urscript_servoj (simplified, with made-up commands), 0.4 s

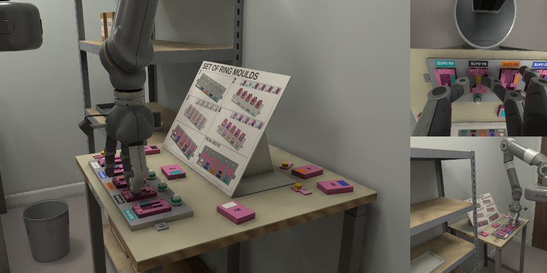R joints 8 55 -9 142 -25 -21 -67, 311 -78 46, 0 3 -100, 3 100 3, 11, tips 0 -19 176, 30 95 176, 0 15 178, -30 99 175. Torso joints 982. Base. Camera 95 -827 376, 45 85 -28, 89 -46 0
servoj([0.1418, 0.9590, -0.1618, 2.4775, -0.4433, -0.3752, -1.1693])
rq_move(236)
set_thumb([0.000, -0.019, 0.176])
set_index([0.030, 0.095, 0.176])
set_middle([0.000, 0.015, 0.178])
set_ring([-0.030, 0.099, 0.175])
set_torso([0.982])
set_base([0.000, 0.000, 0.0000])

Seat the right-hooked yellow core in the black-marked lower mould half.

servoj([0.1432, 0.9634, -0.1631, 2.4771, -0.4426, -0.3787, -1.1695])
rq_move(219)
set_thumb([0.000, -0.026, 0.176])
set_index([0.030, 0.097, 0.174])
set_middle([0.000, 0.021, 0.178])
set_ring([-0.030, 0.101, 0.174])
